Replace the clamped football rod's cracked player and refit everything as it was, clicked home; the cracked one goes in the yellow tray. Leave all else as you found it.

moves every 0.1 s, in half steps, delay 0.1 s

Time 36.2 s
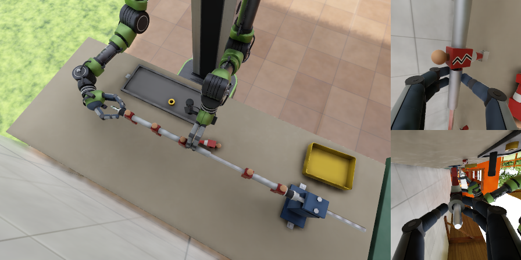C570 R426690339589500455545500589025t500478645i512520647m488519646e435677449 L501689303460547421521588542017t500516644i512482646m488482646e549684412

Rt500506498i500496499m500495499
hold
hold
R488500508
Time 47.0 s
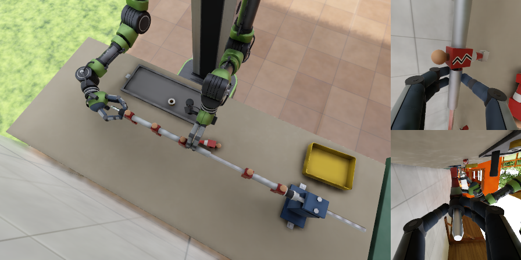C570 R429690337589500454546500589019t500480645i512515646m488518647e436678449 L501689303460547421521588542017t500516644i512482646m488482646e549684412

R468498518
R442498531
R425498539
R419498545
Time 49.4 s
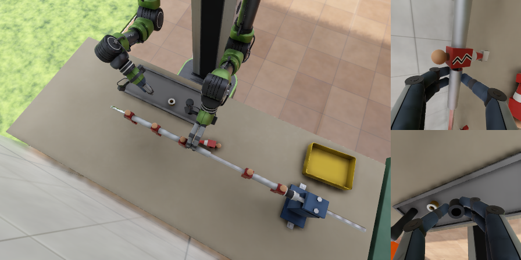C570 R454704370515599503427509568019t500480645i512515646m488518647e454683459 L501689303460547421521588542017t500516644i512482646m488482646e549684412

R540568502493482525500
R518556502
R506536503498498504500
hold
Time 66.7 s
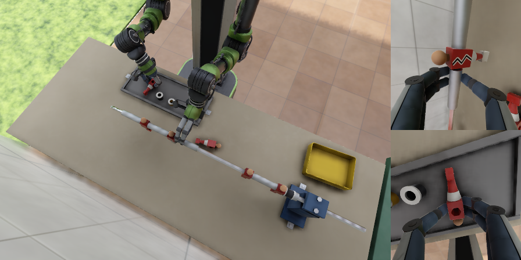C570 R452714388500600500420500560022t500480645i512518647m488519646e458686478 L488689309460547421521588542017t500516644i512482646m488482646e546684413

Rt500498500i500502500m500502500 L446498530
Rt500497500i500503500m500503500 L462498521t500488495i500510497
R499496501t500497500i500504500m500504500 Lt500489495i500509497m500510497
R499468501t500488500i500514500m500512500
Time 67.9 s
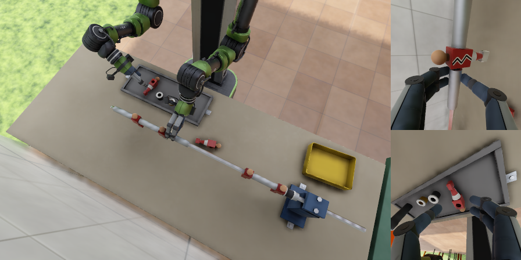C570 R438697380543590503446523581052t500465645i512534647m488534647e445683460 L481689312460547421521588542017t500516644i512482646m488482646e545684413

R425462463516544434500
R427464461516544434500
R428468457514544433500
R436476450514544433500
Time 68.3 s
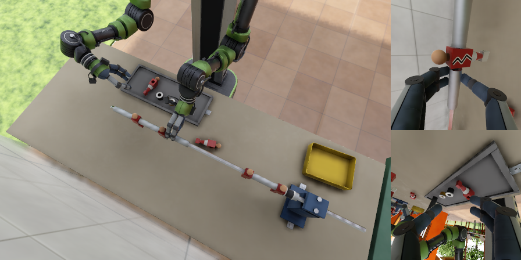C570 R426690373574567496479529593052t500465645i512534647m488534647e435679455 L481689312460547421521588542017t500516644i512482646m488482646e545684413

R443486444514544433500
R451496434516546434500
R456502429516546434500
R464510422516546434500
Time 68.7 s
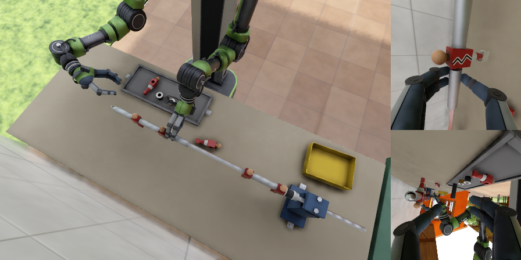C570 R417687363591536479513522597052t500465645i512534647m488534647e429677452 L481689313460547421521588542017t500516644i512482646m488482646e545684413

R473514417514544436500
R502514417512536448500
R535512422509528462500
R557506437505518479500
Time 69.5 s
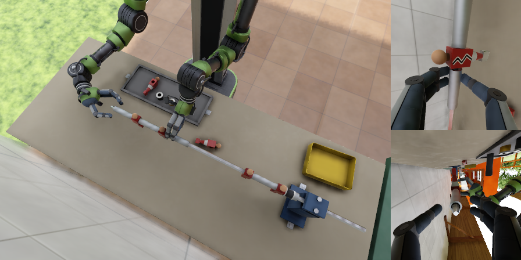C570 R422689341589500455545500589052t500465645i512534647m488534647e434677450 L481689313460547421521588542017t500516644i512482646m488482646e545684413

R503498500500500500500
R501498501
hold
R514498495t500505500i500494499m500495500
R535500482
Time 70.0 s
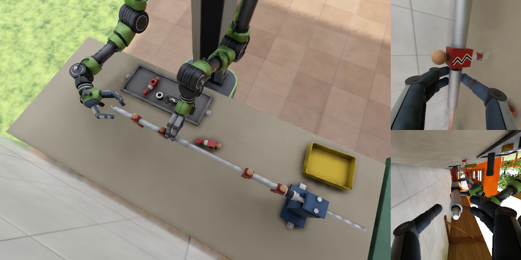C570 R423689341589500455545500589051t500465645i512534647m488534647e434677449 L481689312460547421521588542017t500516644i512482646m488482646e545684413

R554500473i500495500m500495500
R562500467t500504500i500495500m500495500
R552500474t500504500i500496500m500495500 Lt500488495m500512495
R532500484t500504500i500495500m500495500
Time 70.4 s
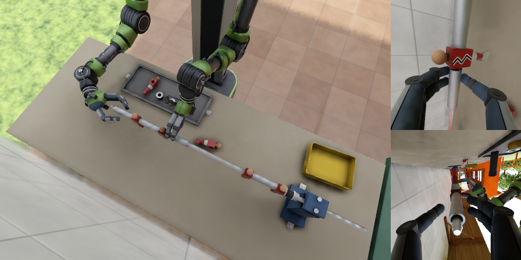C570 R430689336589500455545500589039t500471645i512527647m488528647e437678448 L481689312460547421521588542017t500516644i512482646m488482646e545684413

R514498495t500504500i500495500m500495500
Rt500504500i500495500m500495500
Rt500504500i500495500m500495500 Lt500486494i500513495m500513495
Rt500504500i500495500m500495500
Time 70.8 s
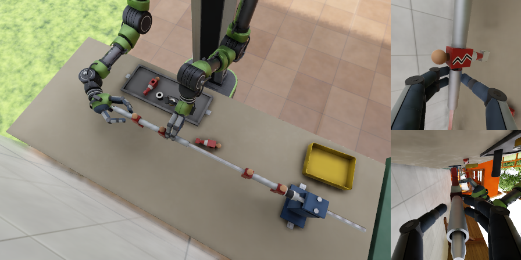C570 R433689335589500455545500589028t500476645i512521646m488522647e438678448 L481689312460547421521588542017t500516644i512482646m488482646e545684413

Rt500504500i500495500m500495500
Rt500504500i500495500m500495500 Lt500485494m500514495
Rt500504500i500495500m500495500 Li500513495
Rt500504500i500495500m500495500
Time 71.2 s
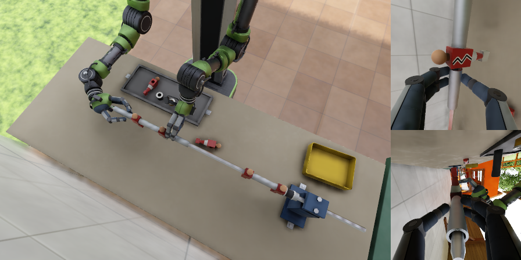C570 R433689335589500455545500589018t500481645i512516647m488516647e438678448 L481689312460547421521588542017t500516644i512482646m488482646e545684413

Rt500499500i500499500m500495500
Rt500506498i500495498m500495498
Rt500513495i500490496m500490496
Rt500514495i500490496
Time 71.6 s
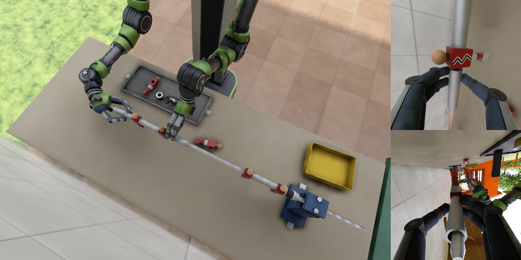C570 R433689335589500455545500589015t500482645i512514646m488513647e438678448 L481689313460547421521588542017t500516644i512482646m488482646e545684413

Rm500491496
Rm500490495
R497498503t500513495i500490496m500489495
R477498513
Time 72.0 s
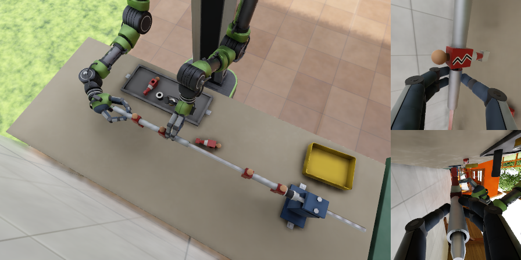C570 R433689335589500455545500589013t500483645i512513646m488513646e438678448 L481689312460547421521588542017t500516644i512482646m488482646e545684413

R452498528
R429498538t500514495i500489496m500488496
R419500545
R414498546t500514494m500488495
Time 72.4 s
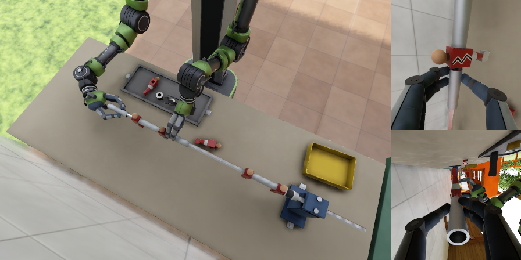C570 R423690340589500455545500589013t500484645i512513646m488514647e434677449 L481689312460547421521588542017t500516644i512482646m488482646e545684413

R413498547t500514494i500488495m500487494
R413498547m500486494
R417498549500498503500t500515494
R441492560495488518500i500487495
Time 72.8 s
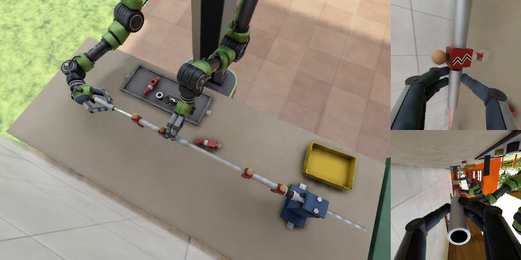C570 R409690347589500455545500589012t500484644i512513646m488514646e427675449 L481689312460547421521588542017t500516644i512482646m488482646e545684413

R471486572491476535500
R505482582488466552500t500516493m500485494
R529480585486460562500i500486495
R547482581484456566500
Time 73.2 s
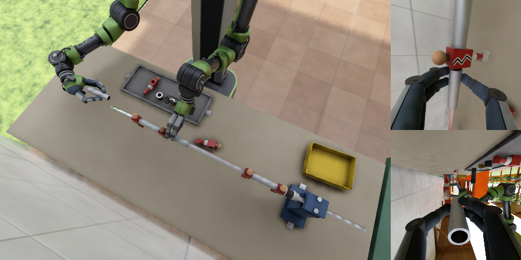C570 R407688360593521468529515595012t500484644i512513646m488514646e425675452 L481689313460547421521588542017t500516644i512482646m488482646e545684413

R560488578486454567500i500486494
R575494567486454567500
R589504559486454567500
R605512550484454569500
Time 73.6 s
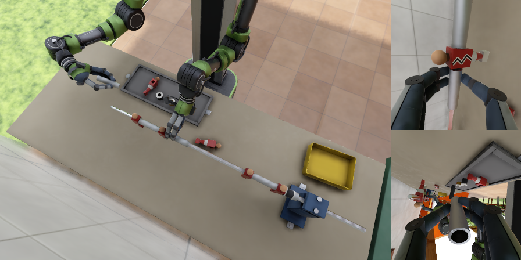C570 R417688372584554488496528596012t500484644i512513646m488514646e431678455 L481689313460547421521588542017t500516644i512482646m488482646e545684413

R619520541484454566500
R626524537484454566500
R630526535484454566500
R632528534484454566500
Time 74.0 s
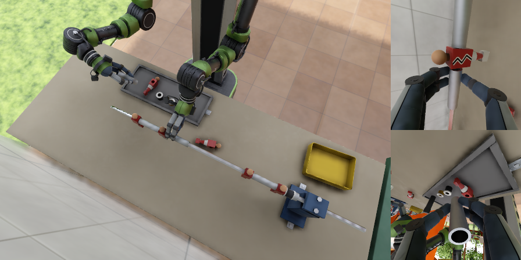C570 R437693379558581501460527588012t500484644i512513646m488514646e444683460 L481689312460547421521588542017t500516644i512482646m488482646e545684413

R633530536484456566500
R633530536484456566500 Lt500486495
R630532535484458566500
R613542532486462556500
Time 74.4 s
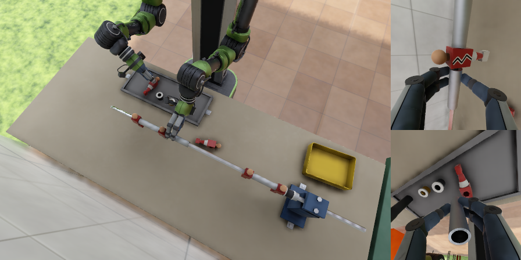C570 R458698385522597503431513572012t500484644i512512646m488514646e455686469 L481689312460547421521588542017t500516644i512482646m488482646e545684413

R592554527488468546500
R557562518492480529500
R531560510495488515500 Lt500487495i500512496m500512496
R511542506
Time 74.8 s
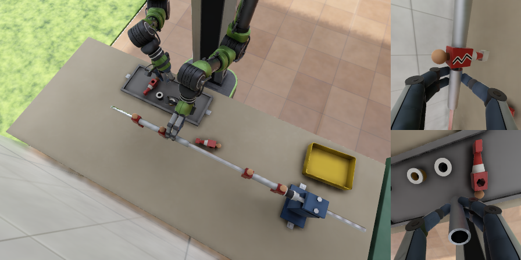C570 R469708388500600500420500560012t500484644i512512646m488514646e459686478 L481689312460547421521588542017t500516644i512482646m488482646e545684413

hold
Li500511496
R501502501
Lt500488495m500511496
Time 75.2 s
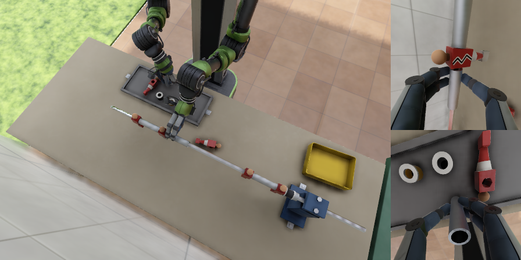C570 R469711388500600499420500560012t500484644i512512646m488514646e459687479 L481689312460547421521588542017t500516644i512482646m488482646e544684413

hold
Rt500508497i500493497m500492497 L491500508
Rt500499500i500499500m500499500 L472500517
R501500501t500499500i500501500m500501500 L452498528t500487495i500512496m500512495
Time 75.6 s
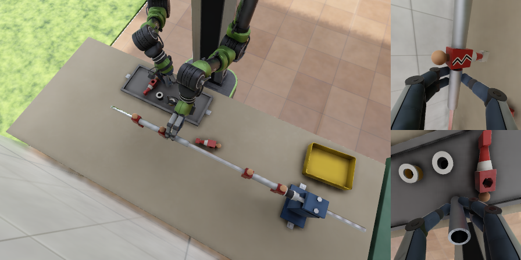C570 R470711388500600499420500560014t500483645i512513646m488514647e459687479 L480689313460547421521588542017t500516644i512482646m488482646e544684413

Rt500498500i500503500m500503500 L439498534
Rt500497500i500504500m500504500 L435498535
Rt500492500i500511500m500510500 L433498537
R500482503t500484500i500518500m500517500 L436498534t500486494m500513495
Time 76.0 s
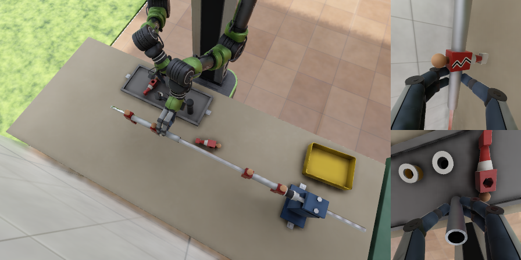C570 R470711388500600500420500560023t500478645i512518647m488519647e459687479 L469689318460547421521588542017t500516644i512482646m488482646e541683413

R500452503t500487501i500516500m500515500 L441498533i500513495
R497414500500502500500 L455498525
R494382497500502497500t500497500 L474498516
R474384489505512485500
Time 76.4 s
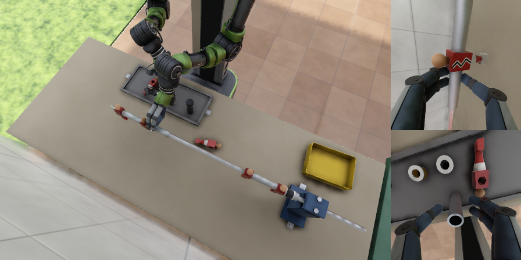C570 R469700388501600499420501560051t500466646i512533647m488533647e459686474 L461689323460547421521588542017t500516644i512482646m488482646e537682413

R439414477510524464500
R407450469514536447500 L503500500
R386476464514542436500 L507500499
R379486462514544433500 L509498498
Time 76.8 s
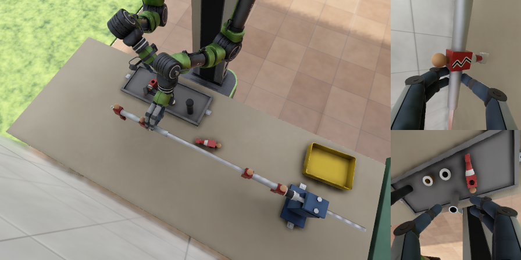C570 R457689383526596504434515573052t500465645i512534647m488534647e453684463 L461689323460547421521588542017t500516644i512482646m488482646e537682413

R379492462516546431500 L510498499
R380492464516546431500
R381494462516546431500
R386496461514546433500
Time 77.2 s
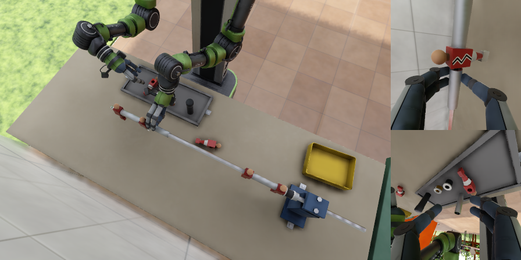C570 R438687376562578500464528589052t500465645i512534647m488534647e442682458 L462689322460547421521588542017t500516644i512482646m488482646e538682413

R390498457514546433500
R402500452514546433500
R416504444516546431500
R431510433517546433500
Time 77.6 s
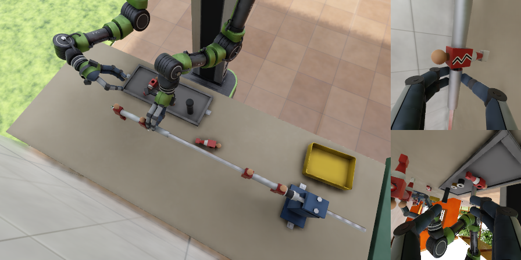C570 R421686368586548486500527596052t500465645i512534647m488534647e432678454 L462689322460547421521588542017t500516644i512482646m488482646e538682413

R445514425517546433500
R460516418516546434500
R473518411514546433500
R495516415512540443500
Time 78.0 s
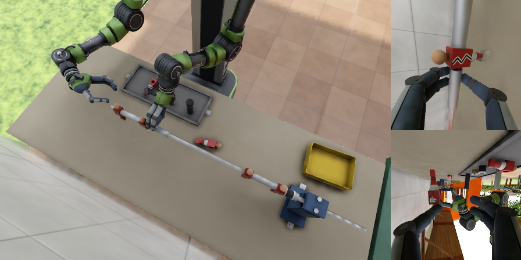C570 R413688354593515466533511594052t500465645i512534647m488534647e428676451 L462689322460547421521588542017t500516644i512482646m488482646e538683413

R527512426510528461500
R542506448507516480500
R537500472
hold
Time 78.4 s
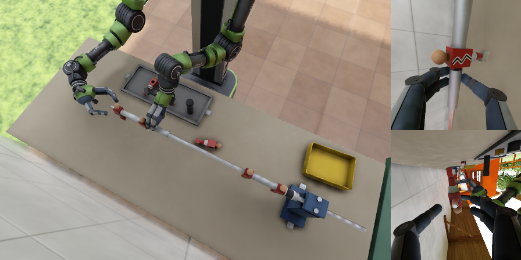C570 R417689344589500455545500589052t500465645i512534647m488534647e431676450 L462689322460547421521588542017t500516644i512482646m488482646e538683413

R509498498500500500500
hold
hold
R514500495t500504500i500496500m500496500
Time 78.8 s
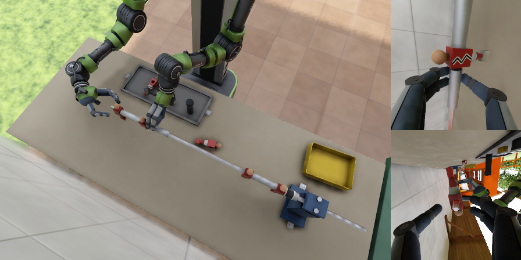C570 R418689343589500455545500589052t500465645i512534647m488534647e432676450 L462689322460547421521588542017t500516644i512482646m488482646e538683413

R529502490t500505500i500495500m500495500
R536502486i500495500m500495500
R535502487t500505500i500495500m500495500
R524500491t500505500i500495500m500495500
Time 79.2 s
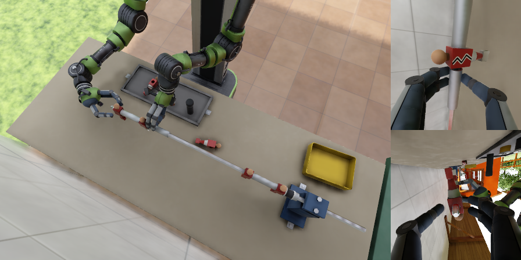C570 R422690341589500455545500589042t500470645i512529647m488529647e434677449 L462689322460547421521588542017t500516644i512482646m488482646e538683413

R513500496t500505500i500495500m500495500
Rt500505500i500495500m500495500
Rt500505500i500495500m500495500
Rt500505500i500495500m500495500
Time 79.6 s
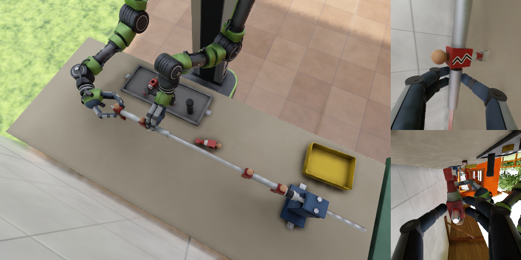C570 R423690341589500455545500589029t500477645i512523647m488523647e434677449 L462689322460547421521588542017t500516644i512482646m488482646e538683413

Rt500505500i500495500m500495500
Rt500499500i500495500m500494500
Rt500499500i500498500m500500499
Rt500507498i500496498m500495498
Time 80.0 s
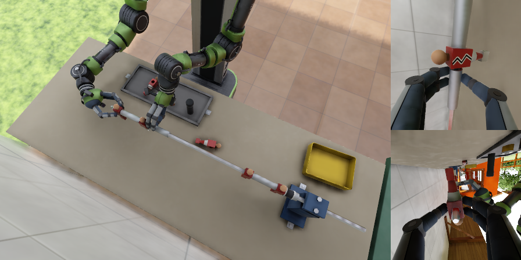C570 R423690341589500455545500589025t500477646i512519647m488520647e434677449 L462689322460547421521588542017t500516644i512482646m488482646e538683413

Rt500515495i500492497m500491497
Rt500519493i500488496m500487496
Rm500486495
R493498507i500487495
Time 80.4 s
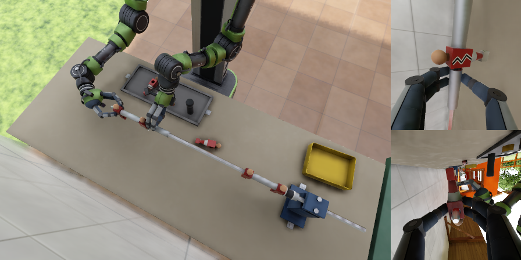C570 R423690340589500455545500589022t500480645i512519646m488519647e434677449 L462689322460547421521588542017t500516644i512482646m488482646e538682413

R474498516
R455498525
R442498531
R438498535
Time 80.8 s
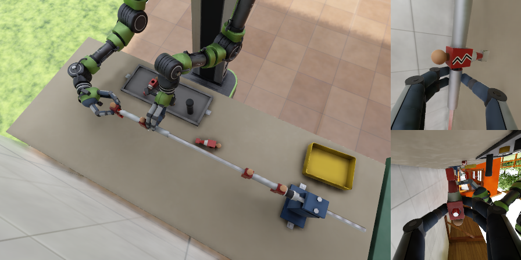C570 R417690344589500455545500589022t500480645i512518646m488519646e432676450 L462689322460547421521588542017t500516644i512482646m488482646e538683413

R435498535
R447496546498494510500
R469488564497484530500
R498480581496476549500
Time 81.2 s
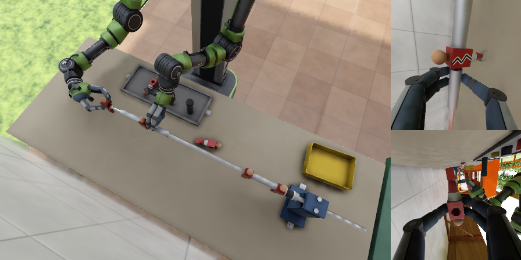C570 R408690351590505457543503590022t500480645i512518646m488519646e427675451 L462689322460547421521588542017t500516644i512482646m488482646e538683413

R524476592497468565500
R540480591495464572500
R548486588497462573500
R553498582495462575500
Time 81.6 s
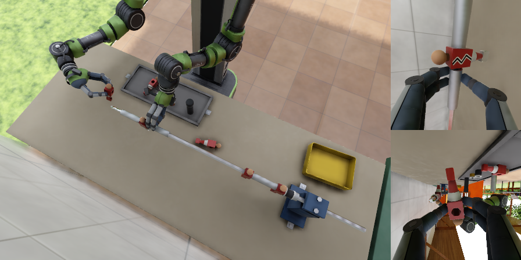C570 R413688366588539473521517596022t500480645i512518646m488519646e431678456 L462689322460547421521588542017t500516644i512482646m488482646e538683413

R556508576497462576500
R559520568497460576500
R561528564498460575500
R563536559497462573500
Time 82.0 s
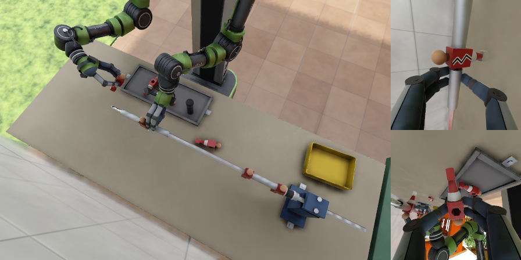C570 R421691378567573490491522597022t500480645i512518646m488519646e439682460 L462689322460547421521588542017t500516644i512482646m488482646e538682413

R564538558497462573500
R564540558497462573500
R564542558497462573500
R561548555497464571500
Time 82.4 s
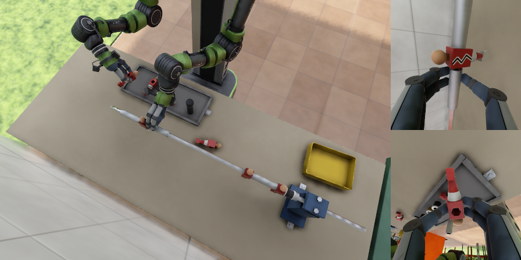C570 R431699388532595499463514592022t500480645i512518646m488519646e451685469 L462689322460547421521588542017t500516644i512482646m488482646e538682413

R554560551497468562500
R541566539498476548500
R524568527499484528500
R512554513
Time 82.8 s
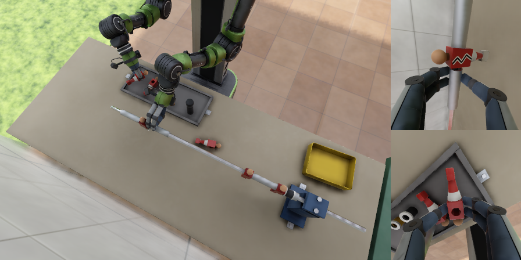C570 R437710395502600500446501584022t500480645i512518646m488519646e459687482 L462689322460547421521588542017t500516644i512482646m488482646e538682413

R505534506
R501514501
hold
hold
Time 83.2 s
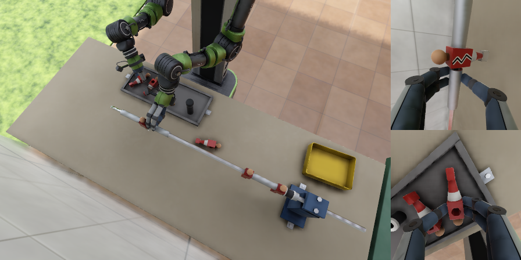C570 R438714395501600500445500584022t500480645i512518646m488519646e460687485 L462689322460547421521588542017t500516644i512482646m488482646e538682413

hold
R501500501499500501500t500508497i500494498m500493498 L483498511
Rt500501500i500499500m500499500 L464498520
Rt500499500i500501500m500501500 L449498527t500485494i500514494m500514495
R501500501t500498500i500503500m500503500 L451498529
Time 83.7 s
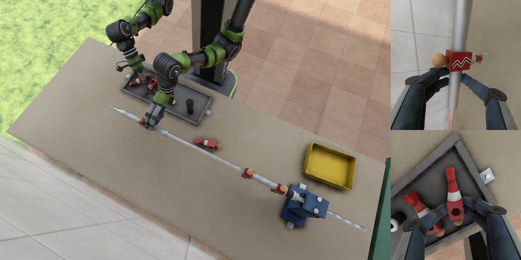C570 R438714395500600500445500584024t500479645i512519647m488520647e461686485 L459689324460547421521588542017t500516644i512482646m488482646e536682413

Rt500497500i500504500m500504500 L467498520
R501496501t500492500i500509500m500508500
R501466499500502497500t500488500i500512500m500512500 L496498504
R497436494500504492500i500510500
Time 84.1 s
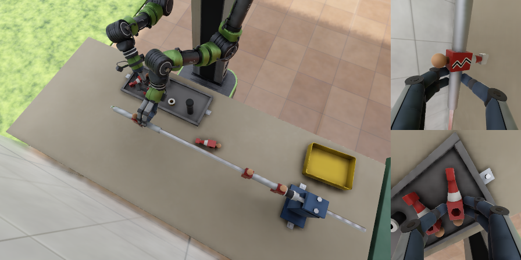C570 R438714395500600500445500584036t500473645i512526647m488526647e460687485 L453689327461547421521588542017t500516644i512482645m488482646e534681413

R481420477503514473500 L506498500
R466426460502524452500m500502500 L511498498
R454436447504532436500
R447446442505536428500i500501500
